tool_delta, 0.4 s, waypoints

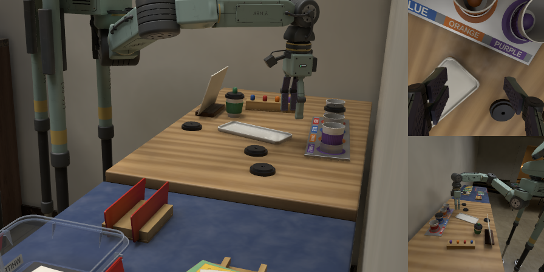R 243 349 1353, 1 100 0, 15 0 -99, 73. Base. Camera 445, 1 30 95, 100 -3 0

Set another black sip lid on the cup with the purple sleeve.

R394558542500499540500 B500500500
